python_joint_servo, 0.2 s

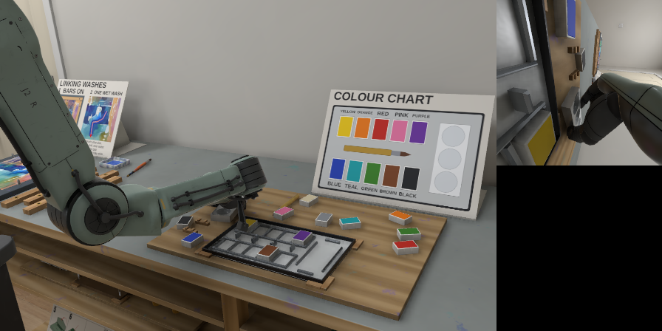R joints 34 9 78 61 -72 -147, 633 -145 852, 79 -9 -61, 13 99 2, 29, tips 20 22 148, 20 88 150, 8 52 85, -13 48 76. Torso joints 738. Camera -428 -471 1348, 91 23 -33, 21 -97 -8
arm.servo_j([0.593, 0.165, 1.361, 1.067, -1.249, -2.568])
arm.gripper.move(0.029)
arm.move_thumb(0.020, 0.022, 0.148)
arm.move_index(0.020, 0.088, 0.150)
arm.move_middle(0.008, 0.052, 0.085)
arm.move_ring(-0.013, 0.048, 0.076)
torso.move(0.738)

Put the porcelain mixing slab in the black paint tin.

arm.servo_j([0.600, 0.157, 1.417, 1.055, -1.274, -2.527])
arm.gripper.move(0.014)
arm.move_thumb(0.021, 0.037, 0.146)
arm.move_index(0.022, 0.074, 0.147)
arm.move_middle(0.008, 0.052, 0.081)
arm.move_ring(-0.013, 0.048, 0.073)
